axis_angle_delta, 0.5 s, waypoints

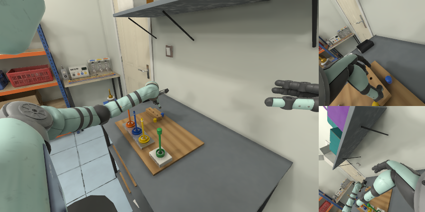R 424 -161 452, -16 99 -5, 99 15 -6, 81, tips 13 -10 103, 18 89 104, 3 90 105. L 652 452 101, 32 -10 -94, -27 -96 1, 39, tips 13 -4 97, 13 -75 97, 6 -37 62. Base. Camera 147 -207 548, 54 69 -48, 78 -63 -3

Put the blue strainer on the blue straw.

right position: 0.0 0.0 0.0; rotation: -0.66 -0.57 -0.48 0.2
left position: 0.6 0.4 -0.5; rotation: 0.19 0.05 0.98 1.4; gripper: 3.9; thumb: 0.0 0.0 0.0; index: -0.1 0.0 0.0; middle: 0.0 0.1 0.0
base: 0.0 0.1 0.0
